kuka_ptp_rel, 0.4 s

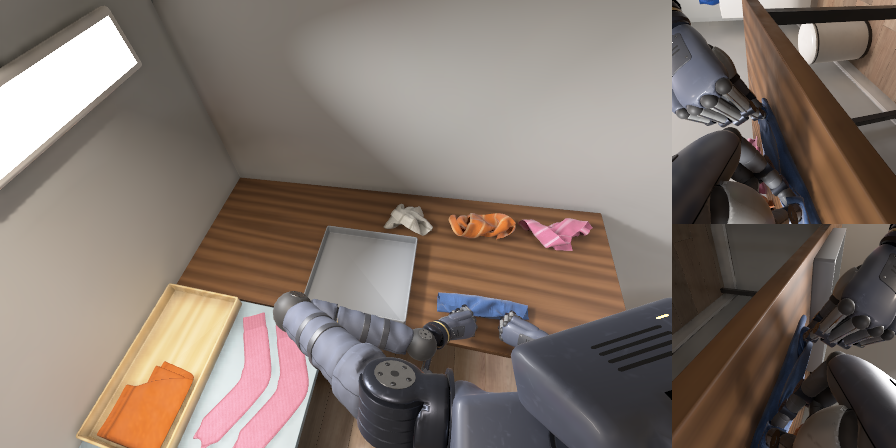R joints 35 50 -88 132 -17 -47 2, 393 -60 29, 79 -3 -61, 3 100 -1, 0, tips 16 39 123, 17 53 124, 7 45 63, -10 43 56, -22 42 51. L joints 52 52 -107 133 -24 -48 18, 391 78 29, 79 2 -61, -2 100 0, 0, tips 16 -40 123, 17 -53 124, 6 -45 63, -10 -43 56, -22 -42 51. Torso joints 671. Base. Camera -27 213 972, 58 24 -78, 21 -97 -14

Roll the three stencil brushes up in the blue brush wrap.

R: PTP_REL {A1 -10.15, A2 -1.21, A3 1.63, A4 -3.79, A5 -25.95, A6 1.23, A7 4.39}
L: PTP_REL {A1 -8.93, A2 -1.27, A3 -0.14, A4 -4.00, A5 -24.43, A6 -4.27, A7 3.95}
L: GRIP(0.2)
